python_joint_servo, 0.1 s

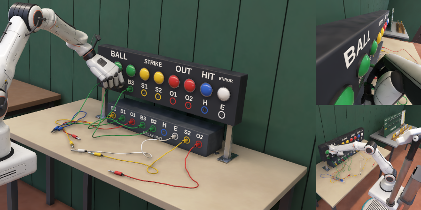R joints -19 36 78 -66 71 119, 799 91 191, 46 8 -88, 4 -100 -7, 0, tips 25 52 154, 26 79 156, 9 64 89, -15 61 80, -31 59 73. Torso joints 523. Base. Camera -699 -1235 755, 78 55 -30, 60 -80 7
arm.servo_j([-0.329, 0.631, 1.367, -1.159, 1.245, 2.085])
arm.gripper.move(0.000)
arm.move_thumb(0.025, 0.052, 0.154)
arm.move_index(0.026, 0.079, 0.156)
arm.move_middle(0.009, 0.064, 0.089)
arm.move_ring(-0.015, 0.061, 0.080)
arm.move_little(-0.031, 0.059, 0.073)
torso.move(0.523)
base.move(0.000, 0.000, 0.000)

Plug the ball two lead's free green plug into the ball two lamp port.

arm.servo_j([-0.322, 0.660, 1.320, -1.156, 1.250, 2.066])
arm.move_thumb(0.030, 0.075, 0.142)
arm.move_index(0.031, 0.057, 0.142)
